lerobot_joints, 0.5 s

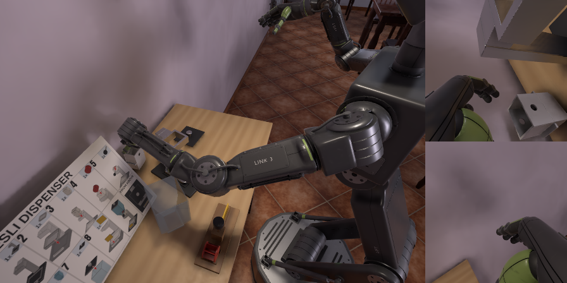R joints 55 47 -14 119 -127 89 -95, 528 -231 435, 43 65 -63, 86 -51 6, 96, tips 15 -12 123, 21 106 124, 4 106 125, -13 107 122, -28 104 102. L joints 59 41 -43 50 84 -49 -89, 694 400 137, 53 27 -80, -44 90 1, 81, tips 15 1 124, 24 -95 125, 6 -95 125, -10 -40 66, -22 -39 59. Torso joints 459. Base. Camera 21 689 762, 48 -54 -69, -75 -66 -1
{"right_j1.pos": 55.4, "right_j2.pos": 47.0, "right_j3.pos": -14.2, "right_j4.pos": 119.0, "right_j5.pos": -126.7, "right_j6.pos": 88.8, "right_j7.pos": -94.9, "right_grip.pos": 100, "right_thumb_x.pos": 14.9, "right_thumb_y.pos": -12.0, "right_thumb_z.pos": 123.1, "right_index_x.pos": 21.1, "right_index_y.pos": 105.6, "right_index_z.pos": 124.2, "right_middle_x.pos": 3.9, "right_middle_y.pos": 106.3, "right_middle_z.pos": 125.3, "right_ring_x.pos": -12.6, "right_ring_y.pos": 106.7, "right_ring_z.pos": 121.6, "right_little_x.pos": -28.2, "right_little_y.pos": 104.3, "right_little_z.pos": 102.2, "left_j1.pos": 59.1, "left_j2.pos": 41.4, "left_j3.pos": -43.4, "left_j4.pos": 49.5, "left_j5.pos": 84.2, "left_j6.pos": -49.5, "left_j7.pos": -88.6, "left_grip.pos": 85, "left_thumb_x.pos": 15.4, "left_thumb_y.pos": 1.2, "left_thumb_z.pos": 124.3, "left_index_x.pos": 24.2, "left_index_y.pos": -95.0, "left_index_z.pos": 125.5, "left_middle_x.pos": 6.0, "left_middle_y.pos": -95.0, "left_middle_z.pos": 125.5, "left_ring_x.pos": -9.9, "left_ring_y.pos": -39.7, "left_ring_z.pos": 66.3, "left_little_x.pos": -21.5, "left_little_y.pos": -38.6, "left_little_z.pos": 59.3, "t1.pos": 458.8, "forward.pos": 0.0, "left.pos": 0.0, "turn_left.pos": 0.0}

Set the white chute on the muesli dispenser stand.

{"right_j1.pos": 55.4, "right_j2.pos": 46.9, "right_j3.pos": -14.2, "right_j4.pos": 119.0, "right_j5.pos": -126.7, "right_j6.pos": 88.8, "right_j7.pos": -94.9, "right_grip.pos": 100, "right_thumb_x.pos": 14.9, "right_thumb_y.pos": -12.0, "right_thumb_z.pos": 123.1, "right_index_x.pos": 21.1, "right_index_y.pos": 105.6, "right_index_z.pos": 124.3, "right_middle_x.pos": 3.9, "right_middle_y.pos": 106.3, "right_middle_z.pos": 125.3, "right_ring_x.pos": -12.6, "right_ring_y.pos": 106.7, "right_ring_z.pos": 121.6, "right_little_x.pos": -28.2, "right_little_y.pos": 104.3, "right_little_z.pos": 102.2, "left_j1.pos": 55.4, "left_j2.pos": 38.8, "left_j3.pos": -41.3, "left_j4.pos": 45.3, "left_j5.pos": 86.7, "left_j6.pos": -46.3, "left_j7.pos": -95.9, "left_grip.pos": 76, "left_thumb_x.pos": 15.4, "left_thumb_y.pos": -6.0, "left_thumb_z.pos": 124.6, "left_index_x.pos": 23.4, "left_index_y.pos": -91.2, "left_index_z.pos": 125.5, "left_middle_x.pos": 6.5, "left_middle_y.pos": -91.0, "left_middle_z.pos": 125.5, "left_ring_x.pos": -9.9, "left_ring_y.pos": -40.4, "left_ring_z.pos": 64.9, "left_little_x.pos": -20.5, "left_little_y.pos": -38.6, "left_little_z.pos": 59.3, "t1.pos": 458.8, "forward.pos": -0.2, "left.pos": 0.0, "turn_left.pos": 0.0}
